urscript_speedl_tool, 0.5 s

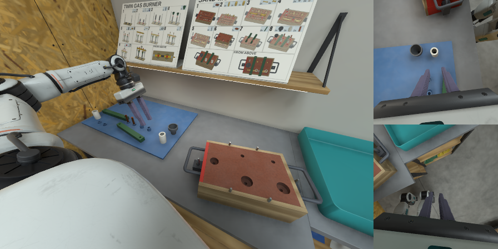R 396 280 -112, 0 100 0, 51 1 -86, 20. L -200 358 495, 30 94 -13, -40 0 -92, 39. Base. Head 45 38. Camera 478, 0 61 79, 100 0 0

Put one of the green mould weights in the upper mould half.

speedl(in_tool([0.000, 0.000, 0.000, 0.00, 0.00, 0.00]), a=5) # right
rq_move(215) # right
speedl(in_tool([-0.192, 0.045, -0.034, -0.10, -0.21, 0.39]), a=5) # left
rq_move(178) # left
set_base([0.000, 0.000, 0.000])
set_head([0.00, 0.00])
